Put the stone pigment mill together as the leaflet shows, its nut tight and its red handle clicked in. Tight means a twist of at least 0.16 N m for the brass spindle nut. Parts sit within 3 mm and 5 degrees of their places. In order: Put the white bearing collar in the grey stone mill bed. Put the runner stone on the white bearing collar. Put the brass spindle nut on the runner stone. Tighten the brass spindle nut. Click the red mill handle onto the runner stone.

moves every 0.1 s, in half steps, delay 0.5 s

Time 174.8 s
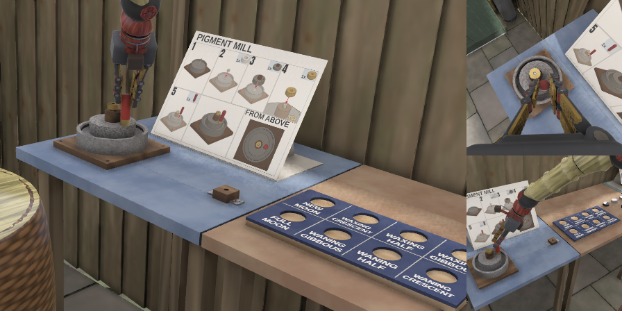C519 R439601628484586549595500530022e424476515

R499490496
R499488496
R499486496
hold
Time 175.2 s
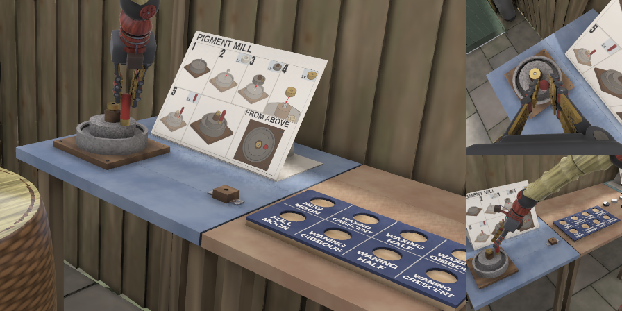C519 R439601628485586549596500530022e424476515

hold
R501490496
R501494496501500502520
hold
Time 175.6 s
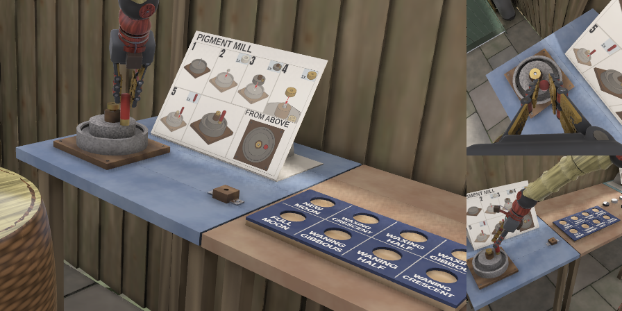C519 R439601628486586549596499529022e423475515

hold
hold
hold
hold
R501496496
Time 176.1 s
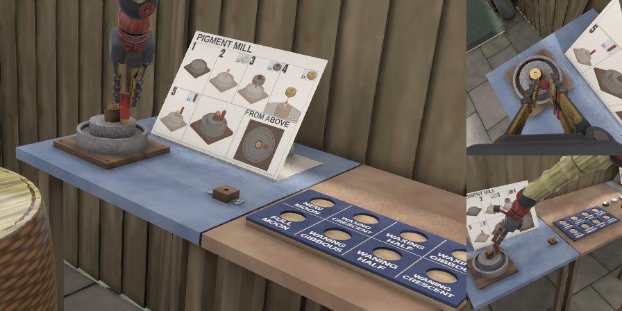C519 R439601628486586549596499529022e423475515

R503482488
R507464477500500500528
R510442465
R511426455
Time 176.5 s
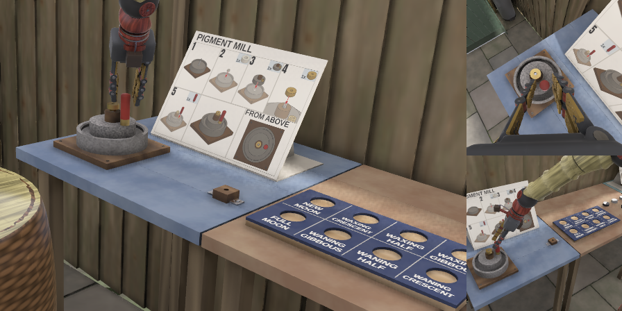C519 R439600628485586549596500529042e424475515

R513414450
R515410448
R516416453
R512430460
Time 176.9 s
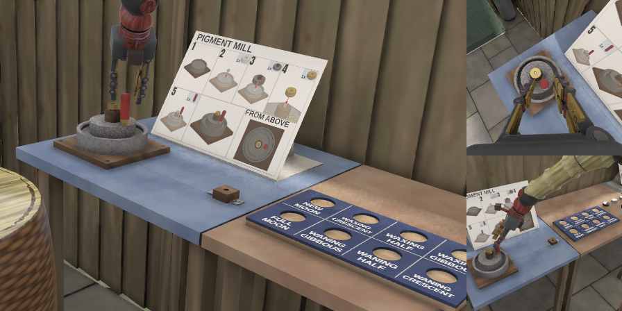C519 R440596625485586549596500529042e423470510

R508452471
R506470481
R503486490
hold
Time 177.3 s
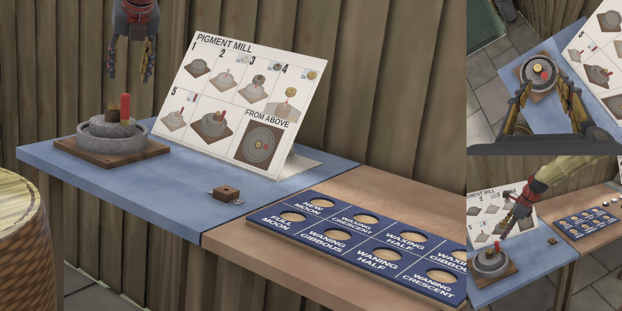C519 R443579615485585550596500529066e422459498

hold
hold
hold
hold
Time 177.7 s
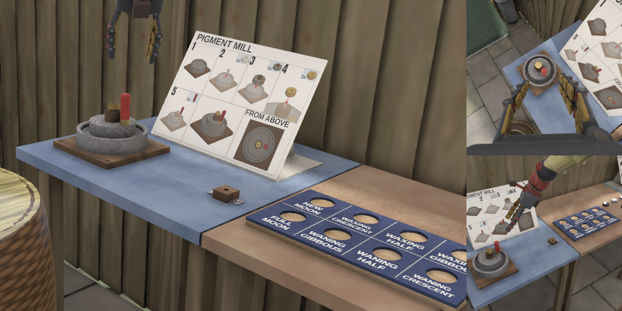C519 R444571610485586549596500529070e421455493

hold
R500496494
hold
hold
hold
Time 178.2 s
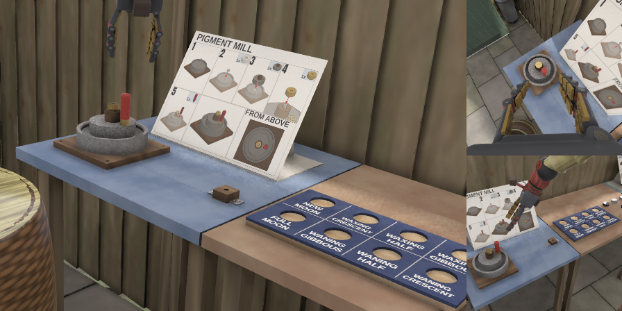C519 R444571610485586549596500529070e421455493

R501496498
hold
hold
hold
hold
